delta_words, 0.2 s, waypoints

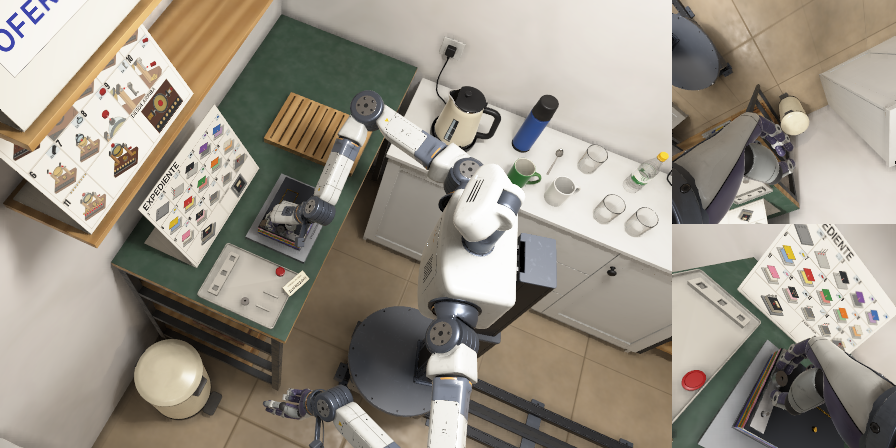R -16 1614 799, -2 100 5, -94 -4 34, 32, tips 15 23 125, 24 71 125, 6 71 126, -10 40 66, -22 39 60. L -22 1542 250, -93 31 19, -30 -95 4, 10, tips 15 -34 124, 24 -59 125, 7 -60 125, -10 -40 66, -21 -39 59. Camera 1703, 9 89 45, 100 -10 0

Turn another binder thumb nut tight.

R right 1 down 1 away 1 ccw 44 open 1t499500499i500501500m500500500r500501499l500500499 L right 0 tipaway 0 open 1i500500500m500499500r500500499l500500500
